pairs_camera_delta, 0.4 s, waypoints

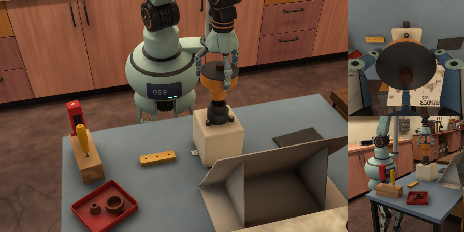R 138 -124 1101, 2 79 61, 96 16 -24, 105, tips 0 -62 147, 51 30 147, -51 29 147. Base. Camera 886, -3 -79 -61

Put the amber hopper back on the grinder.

position x=+2 y=+8 z=+5 rotation rx=-0.1 ry=+0.2 rz=-0.3 grip=-15 thumb thumb_x=+0 thumb_y=+18 thumb_z=+0 index index_x=-24 index_y=-16 index_z=-3 middle middle_x=+25 middle_y=-14 middle_z=-2 | base forward=+0 left=+0 turn_left=+0.0
